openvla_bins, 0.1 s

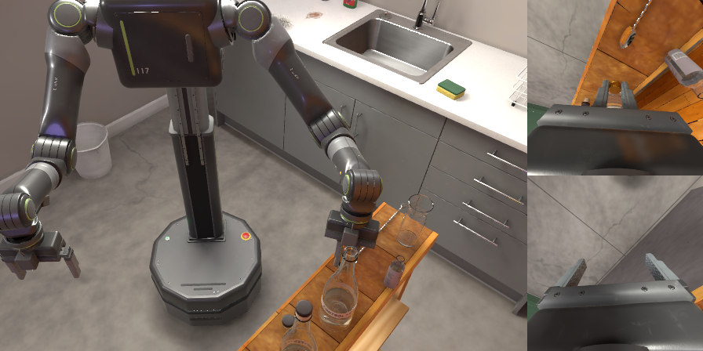R -478 215 968, 0 71 71, 100 -2 3, 110. L 187 203 1012, -10 87 48, 95 22 -22, 22. Camera 937, 0 -71 -71

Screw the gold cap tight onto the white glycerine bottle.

128 128 128 128 128 128 255 142 120 121 128 128 128 0
